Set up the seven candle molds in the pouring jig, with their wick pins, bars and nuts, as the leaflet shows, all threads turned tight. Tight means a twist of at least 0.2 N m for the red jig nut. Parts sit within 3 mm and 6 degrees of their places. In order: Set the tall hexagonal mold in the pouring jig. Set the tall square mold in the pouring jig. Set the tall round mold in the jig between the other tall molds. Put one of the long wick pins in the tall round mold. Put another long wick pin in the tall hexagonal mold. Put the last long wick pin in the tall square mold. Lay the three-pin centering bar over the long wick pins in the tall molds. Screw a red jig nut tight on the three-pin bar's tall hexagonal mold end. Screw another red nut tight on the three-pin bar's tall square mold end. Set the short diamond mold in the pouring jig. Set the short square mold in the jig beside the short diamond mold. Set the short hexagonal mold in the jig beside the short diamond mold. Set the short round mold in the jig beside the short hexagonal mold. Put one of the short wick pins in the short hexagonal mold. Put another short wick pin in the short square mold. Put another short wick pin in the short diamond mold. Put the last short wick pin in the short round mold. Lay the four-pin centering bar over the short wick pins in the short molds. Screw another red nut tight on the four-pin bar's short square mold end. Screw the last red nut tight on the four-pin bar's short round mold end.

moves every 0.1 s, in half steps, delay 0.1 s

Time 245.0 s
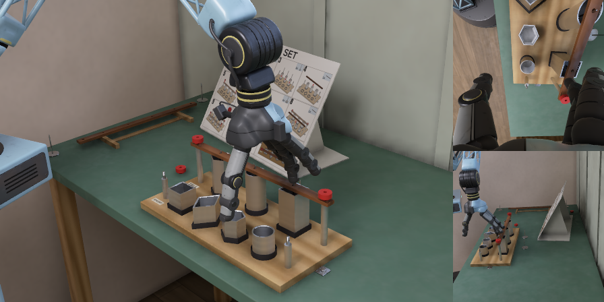C525 R507637503504600500575497566152t500412677i530614666m500588679r470617664e433500565

R502498504500502500500t500500499i500511490m500499500
R510490522501514499500t500506500i500508493m500495500
R522480547501528499500t500509500m500491500
R536478576501546499500t500510500m500490500e488520564
R546482601504560498500t500510500m500490500e489534584
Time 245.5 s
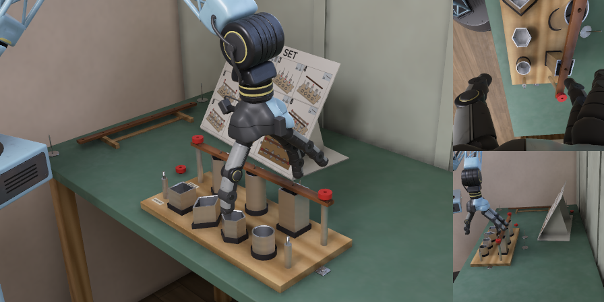C525 R509635507505600500582496557147t500414676i530624657m500584679r470624657e432501569

R552486612506566497500t500508500m500490500e489542590
R552486612504566496500t500507500m500490500
R552494609501566496500t500506499m500489499
R551506611503566497500t500506499m500489499e493560585
R546534601503560497500t500507500m500489500e504570579
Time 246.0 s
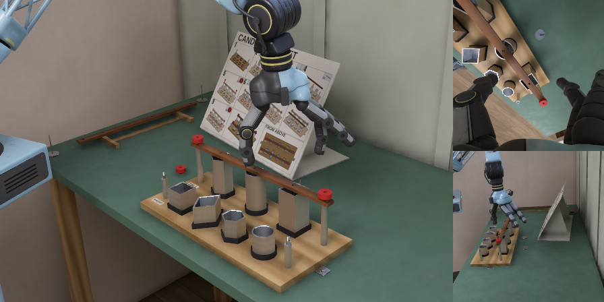C525 R522631535508600499600492503118t500426676i530625657m500568678r470624657e428511591

R540572584501548496500t500508500m500489500e516576566
R528588561501536496500t500508500m500489500e521570549
R519578542501524496500t500509500m500489500e517554532
R509548519503512497500t500509500m500489500e512532516
R503520506501504499500t500509500m500488501e506512505
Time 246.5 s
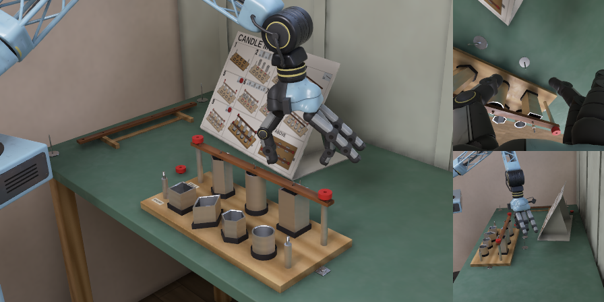C525 R532646555509599495592490462091t500436676i530625657m500551678r470624657e432530607

R501504499t500509500m500488500
Rt500509500m500488500
Rt500509500m500489500
Rt500510500m500489500
Rt500511500m500489500
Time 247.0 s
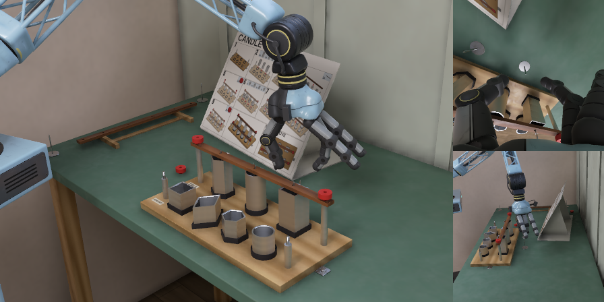C525 R532649556509599496591490461061t500449676i530625657m500533678r470624657e433532608

Rt500512500m500488500
Rt500512500m500495500
Rt500512500m500495500
Rt500512500m500496500
Rt500513500
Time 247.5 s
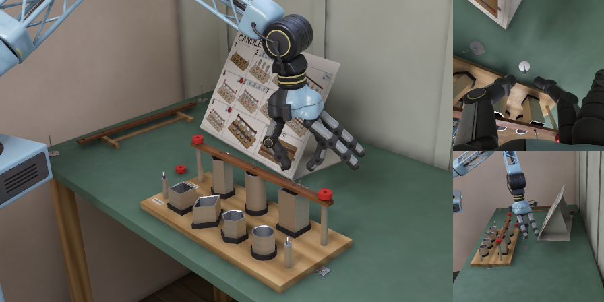C525 R532649555510599496591490461033t500465676i530625657m500521678r470624657e433531608

Rt500513500
R499506499t500505498i500498501m500492497r500499501
R497516500t500501500i500499500m500499500r500501500
R496530499t500503500i500501499m500501500
R496538499t500505499i500500501m500496499r500498502
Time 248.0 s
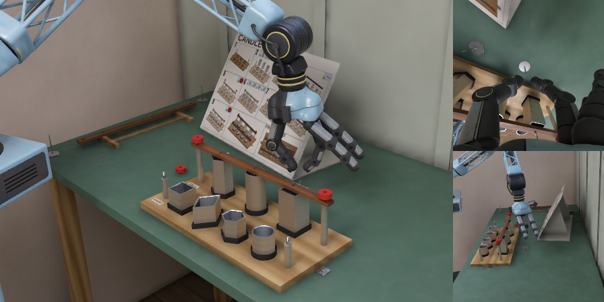C525 R532650555510599496591490461013t500478675i530623658m500514677r470625657e433532608

R497540500t500511496i500496504m500486494r500494505
R499532499t500501500i500500501m500502501r500501499e510518504
R499522499
Rm500511504r500505496
R500502500i500501499m500505501r500504496
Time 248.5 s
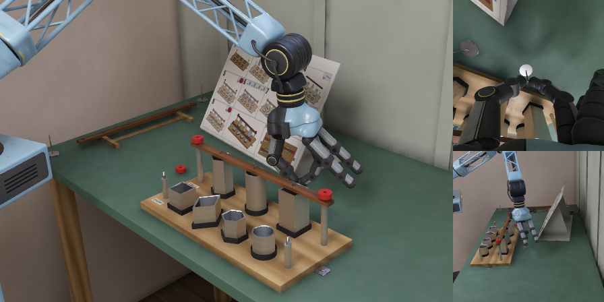C525 R531659555509599496591490461007t500483675i530624658m500513677r470621660e436536609

Rm500501500r500502498
hold
Rt500503500m500496500
Rt500504500m500495500
Rt500504500m500495500
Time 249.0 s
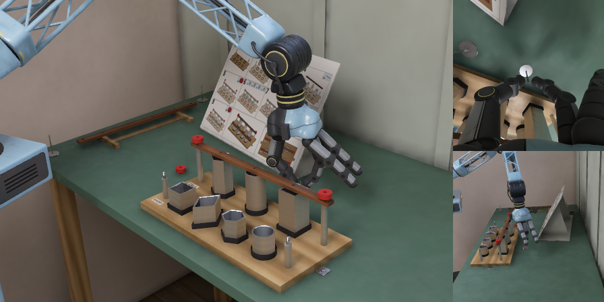C525 R531660555510599496591490461010t500482676i530623658m500515678r470625657e436536609

Rt500504500m500495500
Rt500504500m500495500
Rt500504500m500495500
Rt500501500m500498499
Rt500503499i500499501m500494497r500496504
Rt500503498i500495504r500493506
